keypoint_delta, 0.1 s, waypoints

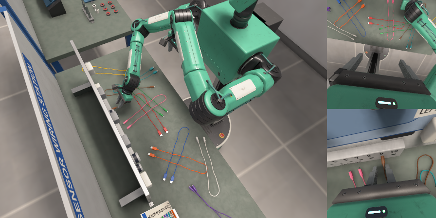R -252 1135 647, -49 82 -30, -51 1 86, 24. L 87 724 678, 0 100 0, -49 0 87, 110. Base. Camera 1216, 3 88 48, 100 -3 0

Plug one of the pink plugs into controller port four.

R544498470499501501499501502 L500500500500500499500500499 B500500500
